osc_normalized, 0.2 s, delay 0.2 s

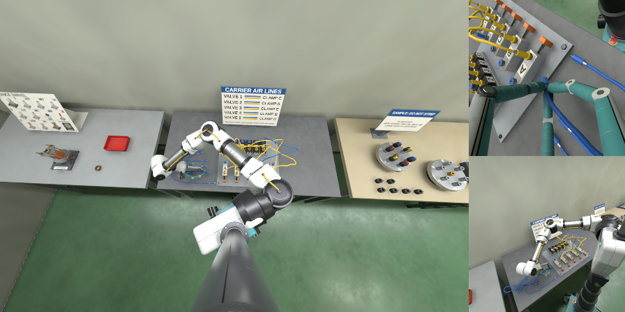R 372 20 108, -31 -66 -69, 29 63 -72, 2, tips 0 -9 200, 5 5 200, -5 5 199. Base. Head -28 69. Camera 27 -26 1137, 32 -17 -93, -46 -89 0

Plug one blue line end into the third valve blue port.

[0.117, -0.127, 0.224, 0.136, -0.067, -0.033, 0.76, 0.000, 0.000, 0.000, 0.000, 0.000, 0.000, 0.000, 0.000, 0.000, 0.000, 0.000, 0.000, 0.000, 0.000]
